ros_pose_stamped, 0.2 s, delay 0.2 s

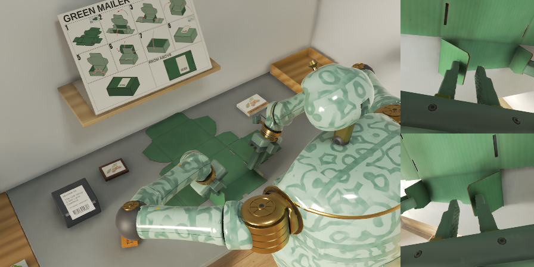R 415 -74 832, 0 48 -88, -1 -88 -48, 26. L 413 83 829, -1 -46 -89, -1 -89 46, 26. Base. Camera -270 685 1982, 56 -44 -70, -62 -78 -2
right_pose: {position: {x: 0.4147, y: -0.0736, z: 0.8322}, orientation: {x: -0.969, y: 0.004, z: 0.000, w: 0.248}}
right_gripper: {position: 0.0262}
left_pose: {position: {x: 0.4131, y: 0.0830, z: 0.8295}, orientation: {x: 0.972, y: -0.007, z: -0.002, w: 0.235}}
left_gripper: {position: 0.0260}
base: {forward: 0.0000, left: 0.0000, turn_left: 0.000}

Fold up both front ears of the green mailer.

right_pose: {position: {x: 0.4153, y: -0.0519, z: 0.8003}, orientation: {x: -0.973, y: 0.005, z: -0.001, w: 0.231}}
right_gripper: {position: 0.0264}
left_pose: {position: {x: 0.4125, y: 0.0611, z: 0.7978}, orientation: {x: 0.976, y: -0.007, z: 0.001, w: 0.218}}
left_gripper: {position: 0.0261}
base: {forward: 0.0001, left: -0.0001, turn_left: 0.000}
